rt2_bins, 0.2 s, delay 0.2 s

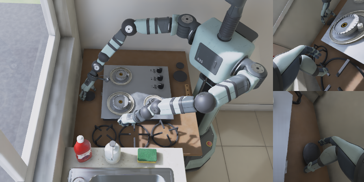R 574 -443 22, 0 1 -100, 100 9 1, 81, tips 13 -10 103, 20 89 104, 5 89 105, -8 34 55. L 554 -105 106, -2 0 -100, -64 77 1, 43, tips 13 -11 104, 20 -67 105, 5 -67 105, -8 -34 56. Base. Camera 1057 411 1429, -42 -40 -81, -75 66 6

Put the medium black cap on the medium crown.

0 127 128 126 128 128 128 0 128 128 128 128 128 128 128 128 128 128 128 128 128 128 128 128 128 128 118 128 128 128 128 128 128 128 128 128 128 128 128 128 128 128
